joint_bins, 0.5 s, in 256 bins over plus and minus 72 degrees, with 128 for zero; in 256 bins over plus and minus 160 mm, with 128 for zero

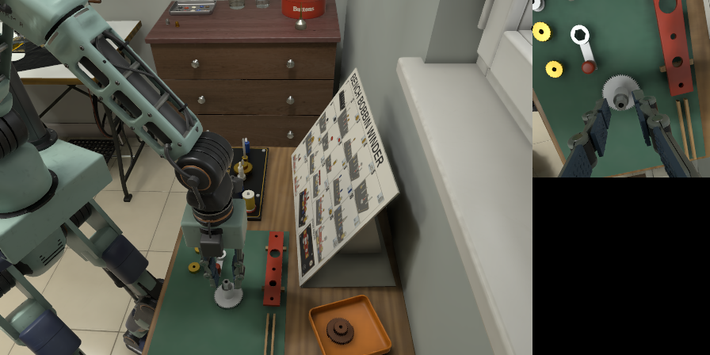R joints -2 30 7 112 -5 39 79, 475 60 873, -1 0 -100, 92 40 0, 32. Torso joints 335. Base. Camera 766 -279 1512, -37 65 -67, 89 46 -4

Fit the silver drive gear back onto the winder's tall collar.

127 133 127 129 127 122 129 58 128 128 128 128
